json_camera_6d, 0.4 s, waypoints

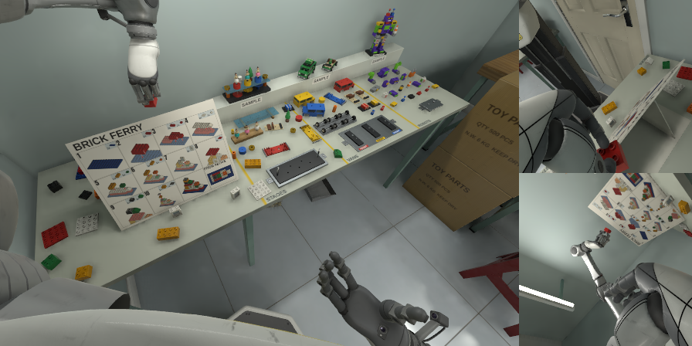R 166 164 336, -25 -72 -65, -75 -28 60, 104, tips 9 -10 133, 25 112 135, 7 113 135, -11 113 131. L -314 -214 643, -16 45 88, -12 -89 44, 6, tips 17 -34 122, 19 -65 124, 7 -47 73, -11 -45 64. Base. Camera 701, 0 -61 -80
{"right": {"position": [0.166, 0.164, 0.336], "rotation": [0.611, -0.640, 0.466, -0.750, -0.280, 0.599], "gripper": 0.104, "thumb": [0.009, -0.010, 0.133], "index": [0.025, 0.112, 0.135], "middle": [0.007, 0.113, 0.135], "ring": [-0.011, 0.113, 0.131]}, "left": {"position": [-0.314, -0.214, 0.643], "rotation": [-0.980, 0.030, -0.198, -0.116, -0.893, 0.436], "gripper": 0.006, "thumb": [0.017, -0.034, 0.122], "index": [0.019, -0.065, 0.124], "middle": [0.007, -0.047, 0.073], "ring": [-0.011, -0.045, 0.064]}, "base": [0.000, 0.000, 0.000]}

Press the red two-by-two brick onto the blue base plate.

{"right": {"position": [0.168, 0.164, 0.337], "rotation": [0.611, -0.639, 0.467, -0.751, -0.280, 0.598], "gripper": 0.104, "thumb": [0.009, -0.010, 0.133], "index": [0.025, 0.112, 0.135], "middle": [0.007, 0.113, 0.135], "ring": [-0.011, 0.113, 0.131]}, "left": {"position": [-0.311, -0.215, 0.643], "rotation": [-0.979, 0.028, -0.201, -0.115, -0.893, 0.435], "gripper": 0.000, "thumb": [0.016, -0.037, 0.121], "index": [0.019, -0.062, 0.122], "middle": [0.007, -0.048, 0.072], "ring": [-0.011, -0.045, 0.064]}, "base": [-0.013, 0.030, 0.001]}
